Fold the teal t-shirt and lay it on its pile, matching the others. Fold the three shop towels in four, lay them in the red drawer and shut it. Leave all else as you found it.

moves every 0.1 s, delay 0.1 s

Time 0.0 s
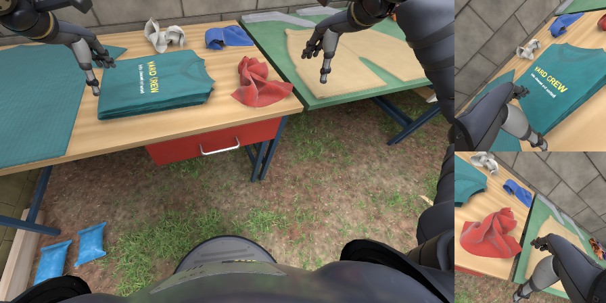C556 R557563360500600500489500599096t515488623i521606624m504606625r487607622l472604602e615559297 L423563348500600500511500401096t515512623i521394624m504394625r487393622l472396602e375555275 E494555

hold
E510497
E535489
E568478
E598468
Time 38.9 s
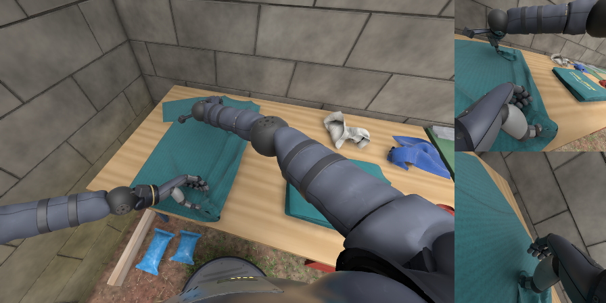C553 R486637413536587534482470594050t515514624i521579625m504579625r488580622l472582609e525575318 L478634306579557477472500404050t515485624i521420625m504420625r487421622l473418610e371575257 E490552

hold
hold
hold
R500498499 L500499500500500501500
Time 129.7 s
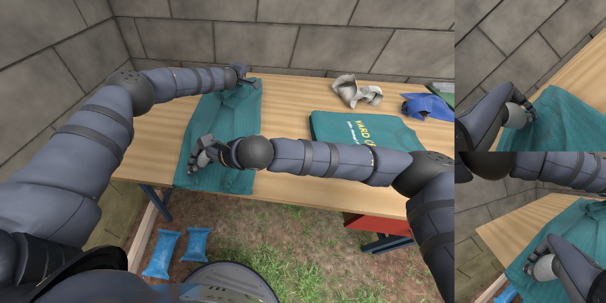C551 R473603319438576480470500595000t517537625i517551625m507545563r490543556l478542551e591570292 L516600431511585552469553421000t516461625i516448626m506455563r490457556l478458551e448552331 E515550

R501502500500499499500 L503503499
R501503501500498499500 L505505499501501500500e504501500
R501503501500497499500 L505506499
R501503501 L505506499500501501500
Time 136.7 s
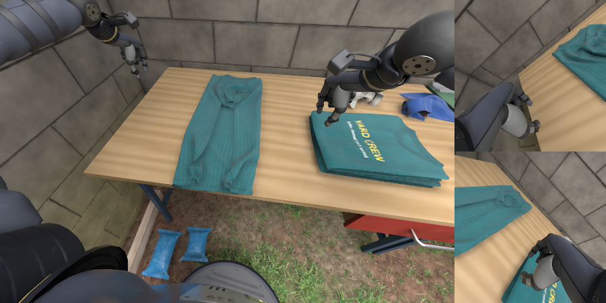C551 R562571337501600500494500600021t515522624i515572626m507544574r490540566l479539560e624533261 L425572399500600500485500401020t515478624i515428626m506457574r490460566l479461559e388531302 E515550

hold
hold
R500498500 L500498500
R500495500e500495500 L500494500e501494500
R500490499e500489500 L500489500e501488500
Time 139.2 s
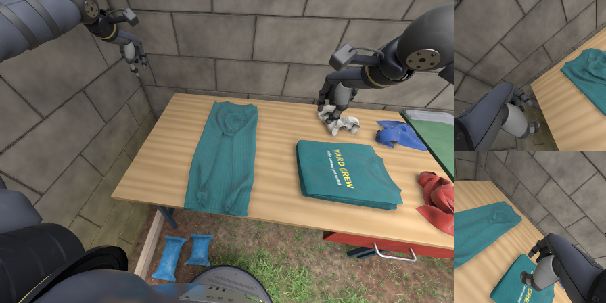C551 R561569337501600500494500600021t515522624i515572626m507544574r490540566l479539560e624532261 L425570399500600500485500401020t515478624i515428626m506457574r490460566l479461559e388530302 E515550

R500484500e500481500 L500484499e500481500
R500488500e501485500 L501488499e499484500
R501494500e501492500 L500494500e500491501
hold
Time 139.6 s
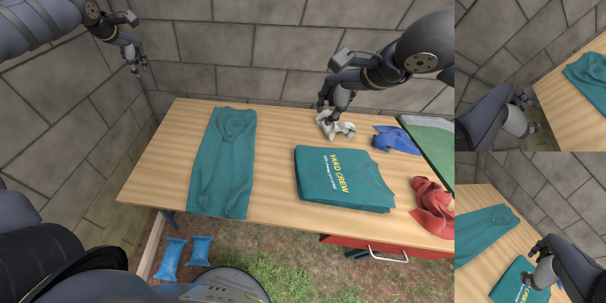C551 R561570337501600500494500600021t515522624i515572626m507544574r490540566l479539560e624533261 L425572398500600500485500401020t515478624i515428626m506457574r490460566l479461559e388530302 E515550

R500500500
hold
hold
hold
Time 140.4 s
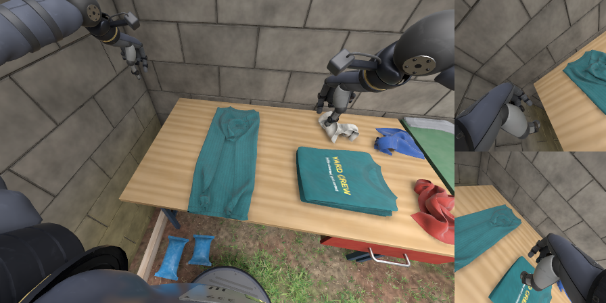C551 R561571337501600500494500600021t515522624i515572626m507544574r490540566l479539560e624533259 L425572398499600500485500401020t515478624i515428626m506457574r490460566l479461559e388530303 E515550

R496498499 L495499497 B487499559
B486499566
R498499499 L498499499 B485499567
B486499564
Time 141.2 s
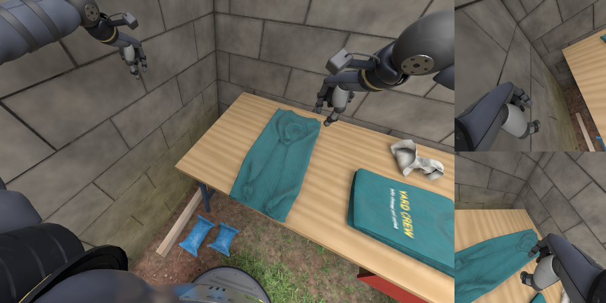C550 R561570337501600500494500600021t515522624i515572626m507544574r490540566l479539560e625533260 L424572398500600500485500401020t515478624i515428626m506457574r490460566l479461559e389531303 E515550

R504501500 L504500502 B494500504
B482500499
B467500499
L498496493 B455500500
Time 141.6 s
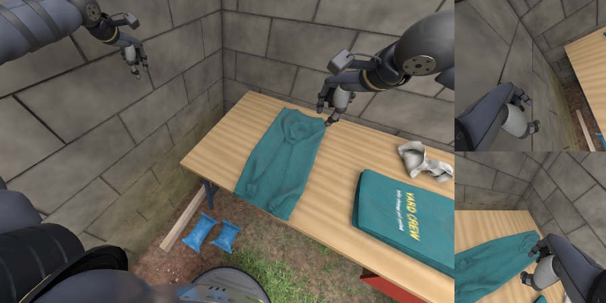C551 R561571336501600499494501600021t515522624i515572626m507544574r490540566l479539560e624533260 L425573398500600499485499401020t515478624i515428626m506457574r490460566l479461559e387530301 E515550

B450500500
B452500500
B461500500
B476500500
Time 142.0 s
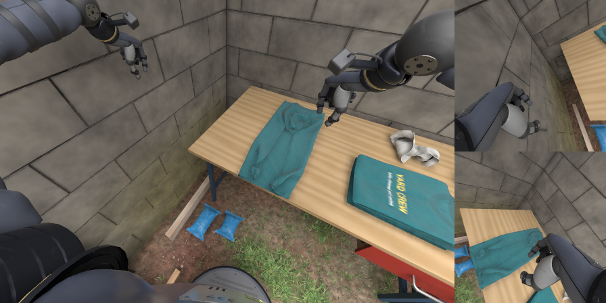C550 R562569337501600501494499600021t515522624i515572626m507544574r490540566l479539560e626533265 L425571399500600501485501401020t515478624i515428626m506457574r490460566l479461559e389531307 E515550

B491500497
B496500485
L500502502499500500500 B491500467
R501498496 L502497496 B484501451
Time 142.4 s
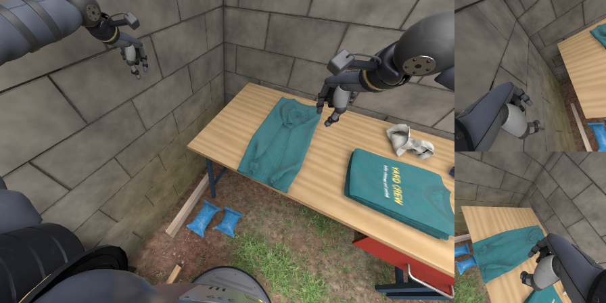C551 R561571337501600500494500600021t515522624i515572626m507544574r490540566l479539560e624533261 L425573398500600500485500401020t515478624i515428626m506457574r490460566l479461559e387530299 E515550

B481501442
R503498494 B480501440
L501500501 B482501447
B487501460
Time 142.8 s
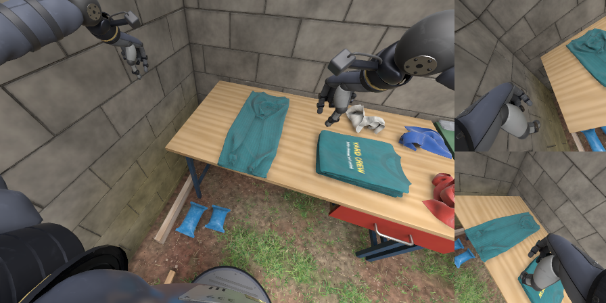C550 R562570337501600501494499600021t515522624i515572626m507544574r490540566l479539560e623533265 L425571399500600500485500401020t515478624i515428626m506457574r490460566l479461559e386530302 E515550

R497500503 L496503503 B493500479
hold
R498500502 L497501500
hold
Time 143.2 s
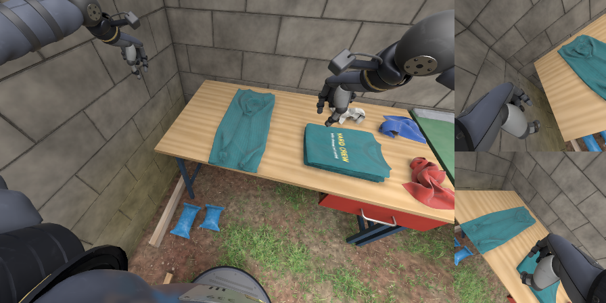C550 R562570337501600500494500600021t515522624i515572626m507544574r490540566l479539560e625533260 L425572399500600500485500401020t515478624i515428626m506457574r490460566l479461559e388530302 E515550

hold
hold
hold
Lt500501500i500499500
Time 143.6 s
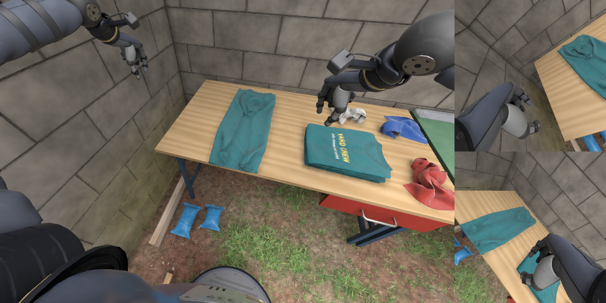C551 R561571337501600500494500600021t515522624i515572626m507544574r490540566l479539560e624533261 L425572398500600500485500401020t515478624i515428626m506457574r490460566l479461559e388531302 E515550

Lt500508502i501490502m499499511r500500503l501500501
Lt500520502i501482502m498491532r499498527l501502514
Lt501526500i504473499m497462547r498472551l499490538
Lt500525497i504480498m498441537r496446549l494460546
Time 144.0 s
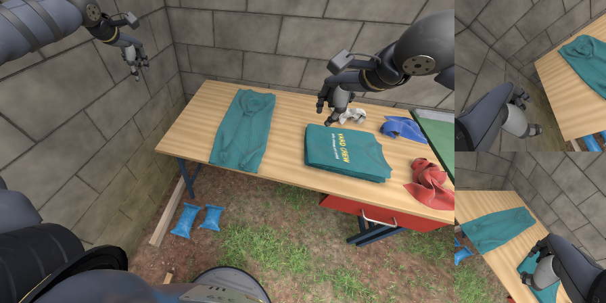C551 R561571337501600500494500600021t515522624i515572626m507544574r490540566l479539560e624533261 L425572398500600500485500401044t515492627i516413628m505453598r489461584l480464569e388531302 E515550

Li504486497m500449517r499438526l490438528
Lm501474502r500466507l495450505
Lt500503499m501491499r501485498l499475494
Li501498499r500493498l501490495
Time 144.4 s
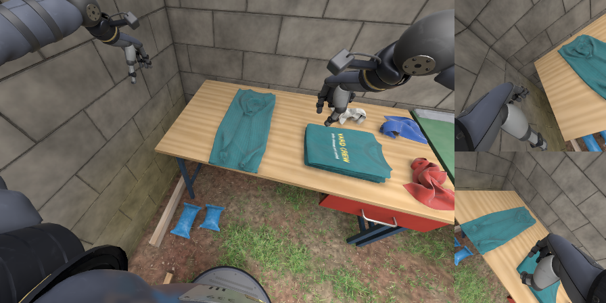C551 R561571337501600500494500600021t515522624i515572626m507544574r490540566l479539560e624533261 L425572398500600500485500401096t515512623i520395625m504396626r488400623l472403606e388531302 E515550

Ll500494497
Rt500495501i500507501m499500506r500499502 Ll499494497
Rt500484502i500515501m498506525r499499519l501497507 Li500497499r500499500
Rt500473501i503527500m497531545r498513543l500503530
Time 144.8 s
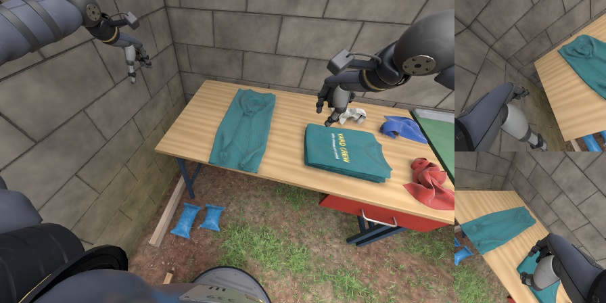C551 R561571337501600500494500600025t515519625i515576626m506543578r490539568l479539560e624533261 L425572398500600500485500401096t515512623i521398625m504394625r487394621l472396603e388531302 E515550

Rt500472498i505524498m496554541r495551551l496531546
Ri505515498m499553524r496565534l492559535
Ri503508498m502529505r500551510l493556512
Rt500497499m502514500r502519499l497535495
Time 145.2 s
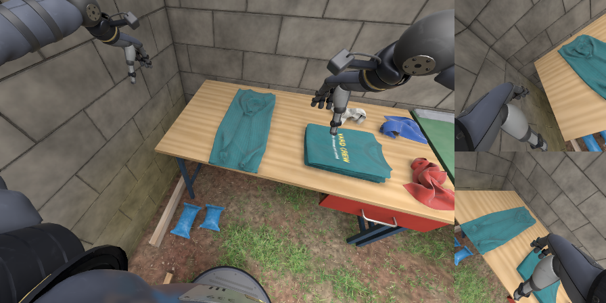C551 R561571337501600500494500600096t515490624i520603625m503598626r486593624l474580609e624533261 L425572398500600500485500401096t515512623i521396625m504394625r487393621l472396602e388531302 E515550

Rm501506499r501507499l499515494
hold
hold
hold
hold
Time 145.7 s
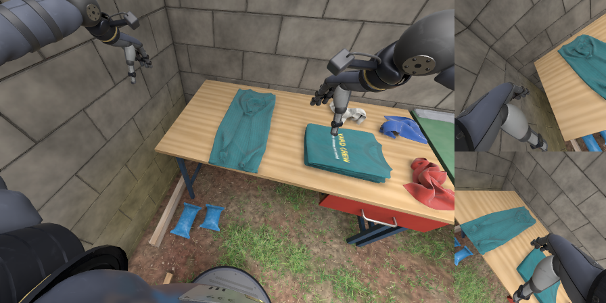C551 R561571337501600500494500600096t515488623i521606624m504606625r487607622l471604602e624533261 L425572398500600500485500401096t515512623i521396625m504394625r487393621l472396602e388531302 E515550

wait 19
R499500500500500501500
R496502500500501503500
R492504500499502506500
R487506501498503510500
R483507501497505514500
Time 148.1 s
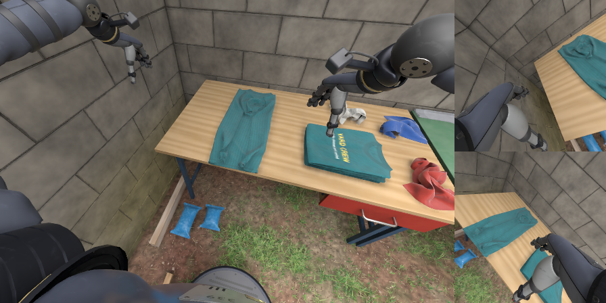C551 R559572337494600499496500600096t515488623i521606624m504606625r487607622l471604602e624534261 L425572398500600500485500401096t515512623i521396625m504394625r487393621l472396602e388531302 E515550

R478508501496506517500
R474508501495507520500e499509505
R471508500493509524500e499508504
R468507500491511527500
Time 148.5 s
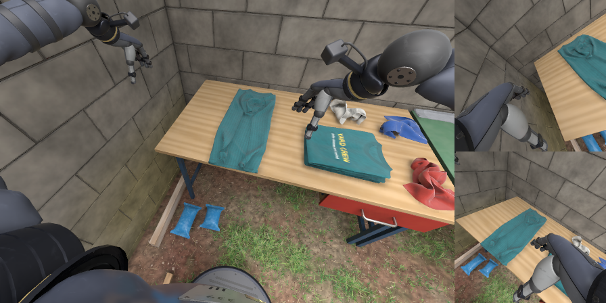C551 R547575338467594494505508600096t515488623i521606624m504606625r487607622l471604602e624538263 L425572398500600500485500401096t515512623i521396625m504394625r487393621l472396602e388531302 E515550

R466506500489513530500
R465504501486514533500
R465500501483516536500e498520506
R466497502480517538500e498520505
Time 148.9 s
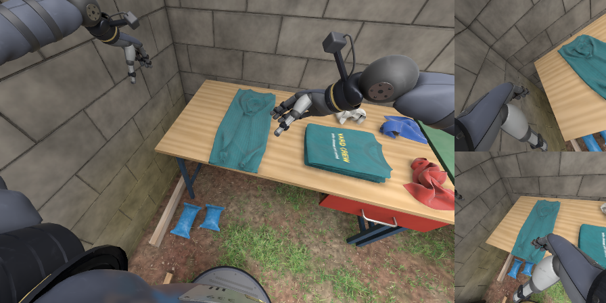C551 R530576338426566490515532593096t515488623i521606624m504606625r487607622l471604602e623545266 L425572398500600500485500401096t515512623i521396625m504394625r487393621l472396602e388531302 E515550

R467493503477518540500e498521505
R471491505473518542500e495524506
R475489507469518544500
R480487510466518545500
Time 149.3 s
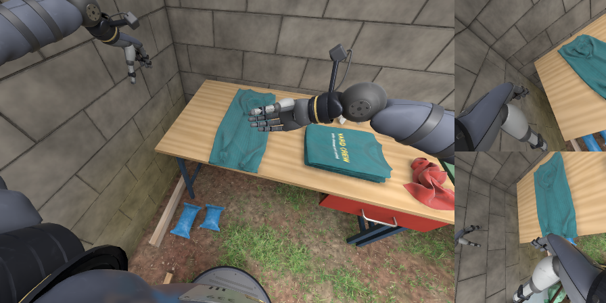C551 R515570340400508500505572569096t515488623i521606624m504606625r487607622l471604602e622555268 L425572398500600500485500401096t515512623i521396625m504394625r487393621l472396602e388531302 E515550

R486486513464518546500
R493488515461517548500
R500491517459515550500
R506497520458515551500
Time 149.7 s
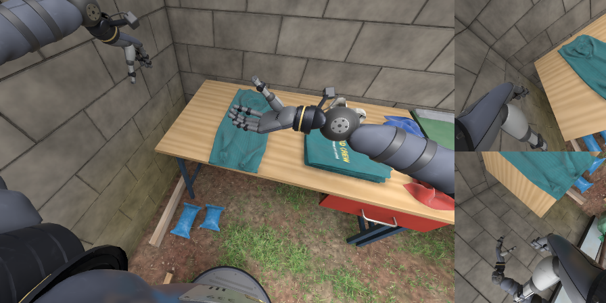C551 R511563347422451539457587525096t515488623i521606624m504606625r487607622l471604602e619567270 L425572398500600500485500401096t515512623i521396625m504394625r487393621l472396602e388531302 E515550

R511504522457514551500
R515512521457513552500e489531498
R518520519458513552500e490529496
R519528516460513551500e490528495
